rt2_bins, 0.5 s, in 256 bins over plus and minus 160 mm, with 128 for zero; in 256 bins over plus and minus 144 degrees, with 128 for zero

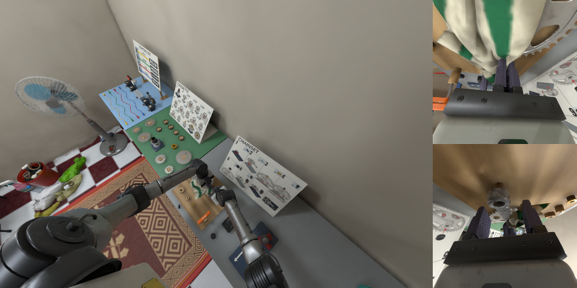R 399 178 50, 10 46 -88, -98 21 0, 60. L 415 244 59, -7 -36 -93, 98 -21 0, 2. Base. Head 35 57. Camera 217 41 949, 44 31 -84, 58 -81 0

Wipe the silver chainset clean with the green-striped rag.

0 114 63 188 128 128 128 93 115 68 132 128 128 128 252 128 128 128 128 128
